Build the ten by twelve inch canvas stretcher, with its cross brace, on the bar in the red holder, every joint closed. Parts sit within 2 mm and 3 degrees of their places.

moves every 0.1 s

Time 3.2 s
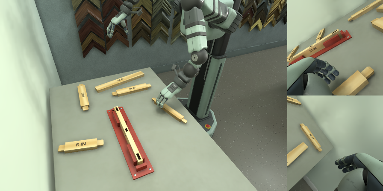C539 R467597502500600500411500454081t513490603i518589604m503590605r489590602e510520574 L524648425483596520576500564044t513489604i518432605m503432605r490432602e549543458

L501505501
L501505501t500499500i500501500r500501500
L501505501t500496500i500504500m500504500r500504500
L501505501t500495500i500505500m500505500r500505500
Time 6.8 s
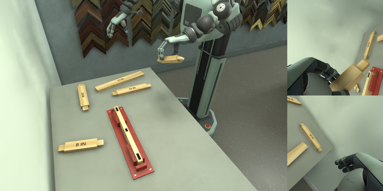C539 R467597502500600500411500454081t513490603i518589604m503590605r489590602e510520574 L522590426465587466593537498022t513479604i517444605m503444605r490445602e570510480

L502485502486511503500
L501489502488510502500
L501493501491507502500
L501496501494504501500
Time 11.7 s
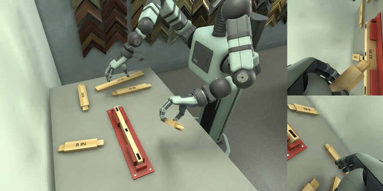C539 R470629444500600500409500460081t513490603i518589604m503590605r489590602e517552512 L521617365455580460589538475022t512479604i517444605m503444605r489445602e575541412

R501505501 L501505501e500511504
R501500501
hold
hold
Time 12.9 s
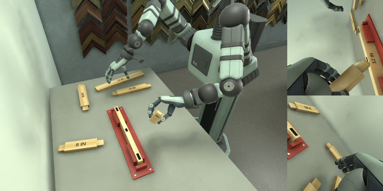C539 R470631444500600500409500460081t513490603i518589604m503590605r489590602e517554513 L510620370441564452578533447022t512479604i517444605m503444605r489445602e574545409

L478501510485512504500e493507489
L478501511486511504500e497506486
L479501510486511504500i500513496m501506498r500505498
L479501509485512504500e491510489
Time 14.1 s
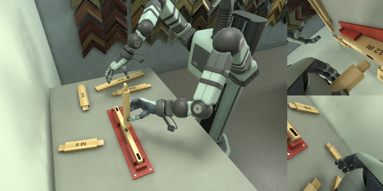C539 R470631444500600500409500460081t513490603i518589604m503590605r489590602e517554513 L486625377411525461539496408022t513479604i517444605m504444605r489445602e567558391

hold
hold
hold
L500499501
L499500502
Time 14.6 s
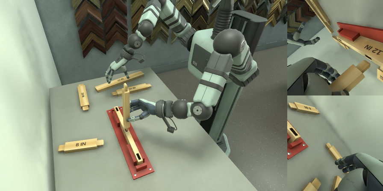C539 R470631444500600500409500460081t513490603i518589604m503590605r489590602e517554513 L486626377411525462538496408022t513479604i517444605m504444605r489445602e567559390

L498501504500501499500
L498502505501501498500
L499502505501501498500
L500502503
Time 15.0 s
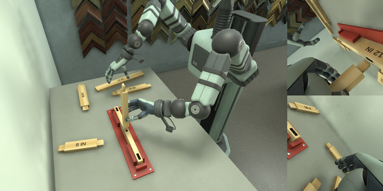C539 R470631444500600500409500460081t513490603i518589604m503590605r489590602e517554513 L485627378411527463537496407022t513479604i517444605m504444605r489445602e566559391

L501502501
L501504500
L501505501
L501505501
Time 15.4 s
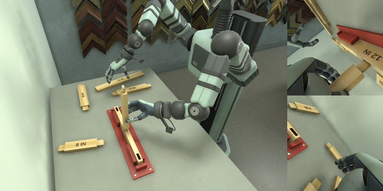C539 R470631444500600500409500460081t513490603i518589604m503590605r489590602e517554513 L485629378411527463537496407022t513479604i517444605m504444605r489445602e566560390

L501505501
L501505501
L500505501
L500504501
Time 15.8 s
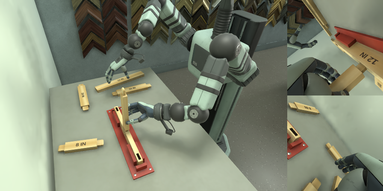C539 R470631444500600500409500460081t513490603i518589604m503590605r489590602e517554513 L485631378411527463537496407022t513479604i517444605m504444605r489445602e565562389

L501504501
L501505501
L501506501
L501505501
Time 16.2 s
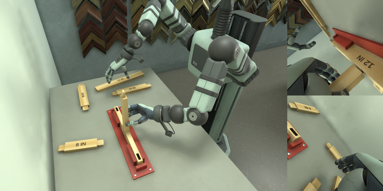C539 R470631444500600500409500460081t513490603i518589604m503590605r489590602e517554513 L485634378411527463537496407022t513479604i517444605m504444605r489445602e564564388

L501504501
L501503501
hold
hold
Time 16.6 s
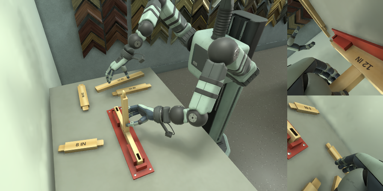C539 R470631444500600500409500460081t513490603i518589604m503590605r489590602e517554513 L485635378411526463537496407022t512479604i517444605m504444605r489445602e563565388

R500487501499500499500t500501500i500499500m500499500r500499500 Lt501480494i500511497m500504499r501503499
R498474501497501499500t500504501i500496501m500495500r500495500 L501501500t500492498i500504499m500502499r500501500
R485468498496501499500t500508501i500492501m500492500r500492500 Lt500501500i500499500m500499500r500499500
R471473494496501498500t500510501i500490501m500490500r500490500 L503501501
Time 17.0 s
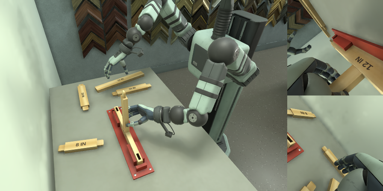C539 R469624444501600497408500460081t513492604i518586605m503587605r490587602e519552515 L485634378411527463537496407024t512480604i517444605m504444605r489444602e563565388

R458490490496501498500t500511500i500489500m500489500r500489500 L507500503t500501500i500499500m500499500r500499500
R451507488495501499500t500505501i500498500m500499500r500495500 L514496506i500499500m500499500r500499500e510493496
R449517489495501499500t500518500i500491500m500495500r500495500 L523492510t500502500i500498500m500497500r500497500e519487493
R450520490495501499500t500501500i500499500m500498500r500499500 L531488512i500498500e523484495
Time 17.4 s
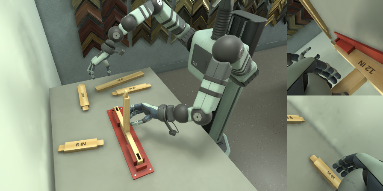C539 R451622438504600491408500462062t513503605i518577606m503578605r490576602e512562507 L489634380411527463537496407027t511482604i517442605m504442605r489443602e568561387

R452523489495501499500t500504500i500497500m500498500r500498500 L535484508t501505500i500494500m500495500r500493500e530483492
R454527490495502499500t500495499i500501500m500498500 L535481501t501507500i500491500m500492500r500491500e535482491
R462530492495502499500 L534479489t501509500i500489500m500489500r500489500
R473533494495501499500 L531477481t501510500i500489500m500489500r501489500
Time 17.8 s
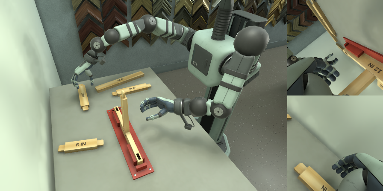C539 R429634432507598484407501463055t513506605i518573606m503575605r490574602e505582494 L505626381411527463537496407043t512488604i517433605m504433605r489433602e582553384

R485531498495501499500 L524480483i500493500
R495526501495501499500 L516486488t500504500
R499518503496501500500 L509491493
R501511503497501500500 L505495496
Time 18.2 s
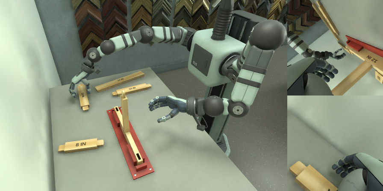C539 R425646431509597477407500464056t513505604i518573606m503574605r490574602e502592492 L512620375411527463537496407057t513495604i517426605m504426605r490426602e590550384

R502505501 L502497499
hold
L501499501
hold
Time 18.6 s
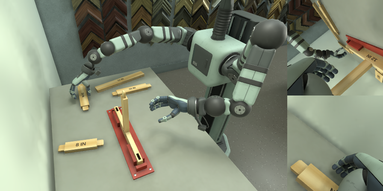C539 R425647431509597476406500465056t513505604i518573606m503574605r490574602e502592493 L513619374411527463537496407057t512496604i517426605m504426605r490426602e591549384

hold
hold
R502499503
R503499504
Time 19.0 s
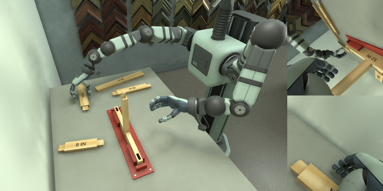C539 R425647431509597476406500465056t513505604i518573606m503574605r490574602e502592494 L513619374411527463537496407057t512496604i517426605m504426605r490426602e591549384

hold
hold
hold
hold
R502499500
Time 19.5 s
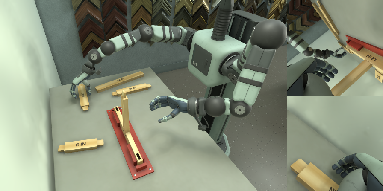C539 R425647431509597476406500465056t513505604i518573606m503574605r490574602e502591495 L513619374411527463537496407057t512496604i517426605m504426605r490426602e591550384

R502500498
R503501497499499500500
R503501496
R502502499
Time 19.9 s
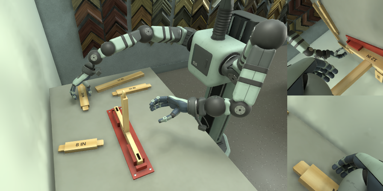C539 R426647430509596475407500464056t513505604i518573606m503574605r490574602e502592493 L513619374411527463537496407057t512496604i517426605m504426605r490426602e591550384

R502504500
R502505502
R502506502t500503500i500499500m500498500r500498500
R501505502t500506500i500496500m500495500r500495500
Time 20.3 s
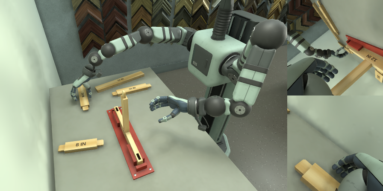C539 R426650429509596475407500464055t513506604i518573606m503574605r490574602e502593493 L513619374411527463537496407057t512496604i517426605m504426605r490426602e591549384

R501505501m500495500
R501505501t500505500i500496500m500495500r500495500
R502505502t500504500i500496500m500495500r500495500
R502505502t500504500i500496500m500495500r500495500
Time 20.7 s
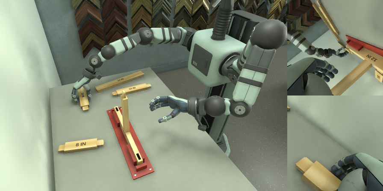C539 R426652429509596475407500464044t513512604i518569606m503568605r490568602e501594493 L513619374411527463537496407057t512496604i517426605m504426605r490426602e591549384

R501505502t500504500i500495500m500495500r500495500
R501504502t500504500i500495500m500495500r500495500
R502502501t500499500i500494500m500499500r500495500
Rt500501500i500498500m500499500r500499500
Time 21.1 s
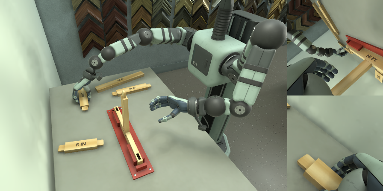C539 R426654429509596475407500464038t513514604i518564606m504564606r490563602e501595493 L513619374411527463537496407057t512496604i517426605m504426605r490426602e591549384

Rt500511499i500494499m500497499r500499500
Rt501522495i500490497m500494498r500498499
R501500502t502528493i500487497m500493498r500497499
Rt502526493m500493498r500496499
Rt502526493i499485497m500491498
